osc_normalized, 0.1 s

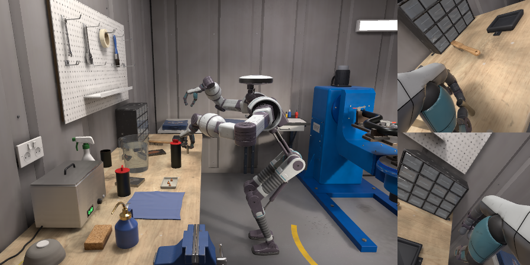R 642 -273 1172, 26 -6 -96, 95 -17 27, 26, tips 22 35 154, 30 81 155, 6 81 154. L 624 223 915, 0 0 -100, -88 48 0, 1, tips 24 -41 133, 28 -71 135, 9 -54 84. Base. Camera 452 2060 1472, 5 -97 -23, -100 -4 -1

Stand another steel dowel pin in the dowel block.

[0.000, 0.000, 0.000, 0.000, 0.000, 0.000, 0.57, 0.000, 0.000, 0.000, 0.000, 0.000, 0.000, 0.000, 0.000, 0.000, 0.010, 0.000, 0.062, 0.000, 0.000, 0.007, 1.00, 0.000, 0.000, 0.000, 0.000, 0.000, 0.000, 0.000, 0.000, -0.012, 0.000, 0.000, 0.000]
